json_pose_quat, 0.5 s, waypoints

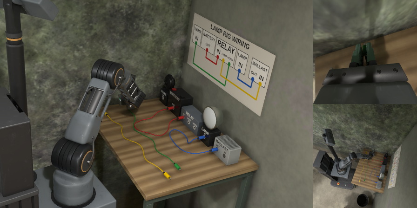R 522 404 47, 27 82 -50, 95 -30 2, 12. Base. Camera -417 -1026 951, 55 69 -47, 81 -57 10
{"arm": {"position": [0.522, 0.404, 0.047], "rotation": [0.285, -0.696, -0.517, -0.408], "gripper": 0.012}, "base": [0.000, 0.000, 0.000]}

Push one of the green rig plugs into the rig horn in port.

{"arm": {"position": [0.569, 0.387, 0.079], "rotation": [0.141, -0.827, -0.339, -0.425], "gripper": 0.000}}
